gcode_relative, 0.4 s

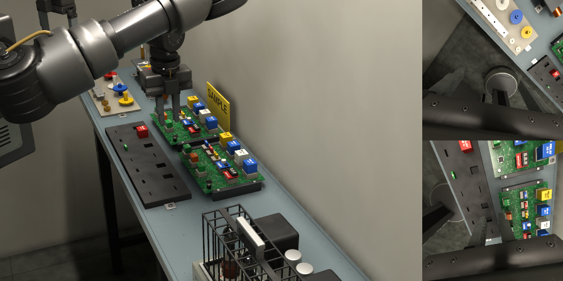R 494 -190 990, 1 0 -100, 86 -51 1, 25. L 565 266 1086, 0 0 -100, 0 -100 0, 110. Base. Camera -451 -1056 1619, 69 54 -48, 61 -79 -2

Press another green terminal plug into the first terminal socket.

T1 G91 G1 X-23.5 Y13.2 Z22.0
